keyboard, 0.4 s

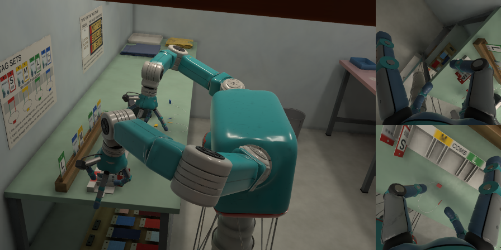R -124 639 1201, -13 99 -11, 30 14 94, 49, tips 0 -37 118, 96 0 108, 0 25 112, -96 0 108. L -177 603 781, -20 96 19, -98 -21 5, 47, tips 0 36 117, 96 0 109, 0 -25 111, -93 0 112. Base. Camera 788, 4 46 89, 100 -8 0

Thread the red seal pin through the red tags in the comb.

R> d10 f12 w5 i4 q24 j1 x23 thumb 0 9 -3 middle 0 -6 0 L> x22 thumb 0 -8 -2 middle 0 6 0
